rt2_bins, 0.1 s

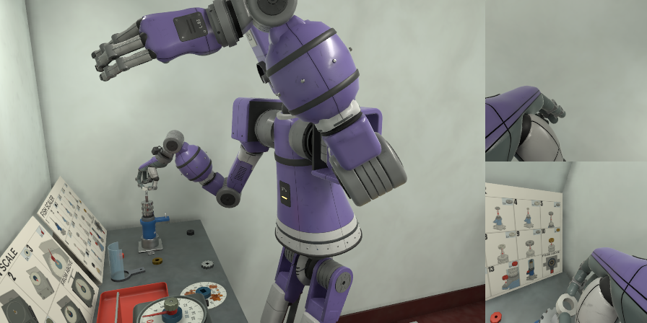R 349 -461 231, 19 10 -98, 45 -90 0, 12, tips 17 27 107, 18 64 108, 6 44 64, -10 43 56. L 507 246 677, 32 -86 -40, -93 -36 3, 96, tips 15 12 123, 21 -106 124, 4 -106 125, -13 -107 122. Base. Camera 638 832 648, -46 -85 -24, -88 48 -1

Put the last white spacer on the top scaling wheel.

0 128 128 127 126 130 128 232 128 128 128 128 128 128 128 128 129 128 128 128 128 128 128 128 128 128 0 128 128 128 128 128 128 128 128 128 128 128 128 128 128 128
